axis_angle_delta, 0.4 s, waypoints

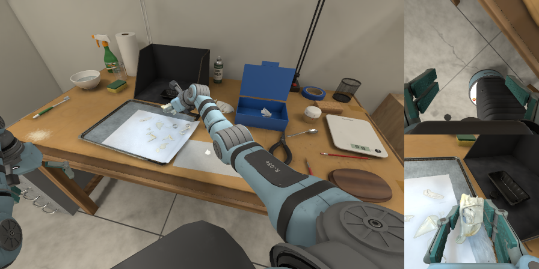R 727 -256 50, 77 19 -61, 33 -94 12, 46. L 552 212 38, 0 0 -100, 0 -100 0, 120. Camera 92 -42 495, 63 -37 -68, -51 -86 0

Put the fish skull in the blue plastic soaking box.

right position: -4.1 -6.6 7.5; rotation: 0.46 0.51 -0.72 4.9; gripper: 4.0
left position: 0.0 0.0 0.0; rotation: -0.09 -1.00 0.02 0.1
